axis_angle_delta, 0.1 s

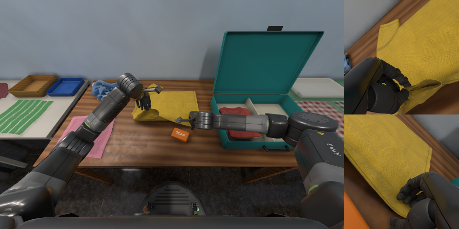R 477 -116 16, 0 0 -100, 100 0 0, 32, tips 15 24 124, 21 71 125, 4 71 125, -12 69 122, -28 71 109. L 520 141 111, -18 0 -98, -98 0 18, 0, tips 18 -48 121, 27 -58 126, 4 -51 124, -12 -49 122, -28 -50 109. Base. Head 0 48. Camera 101 0 590, 62 0 -78, 0 -100 0

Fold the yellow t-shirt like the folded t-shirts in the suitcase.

right position: 0.2 0.0 -0.2; rotation: -0.06 0.98 0.17 0.5; gripper: 2.9; thumb: 0.0 0.3 -0.1; index: 0.0 -0.1 0.0; middle: 0.0 -0.1 0.0; ring: 0.0 -0.3 0.0; little: 0.0 -0.3 0.0
left position: 0.0 0.0 0.0; thumb: 0.1 -2.2 -1.2; index: -0.7 2.1 -0.9; middle: 0.1 0.6 -0.3; ring: 0.0 -0.1 0.0; little: 0.0 -0.1 0.0
base: 0.0 0.0 0.0
